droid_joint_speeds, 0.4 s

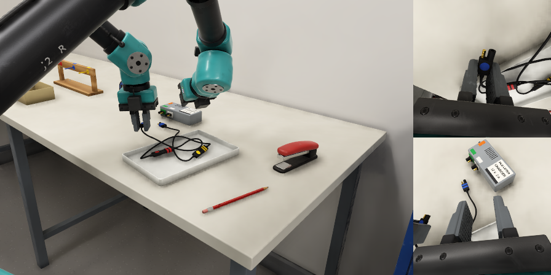R joints 4 46 83 60 29 72, 762 -187 920, 56 61 -56, 75 -66 2, 34. L joints -30 59 87 -22 43 69, 650 -96 861, 3 -7 -100, 38 -92 8, 16. Camera -87 -621 1214, 84 38 -40, 42 -91 2

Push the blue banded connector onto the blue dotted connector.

[-0.21, 0.37, -0.28, -0.04, 0.01, 0.05, 0.64, -0.13, -0.07, 0.20, -0.12, -0.05, -1.09, 1.00]
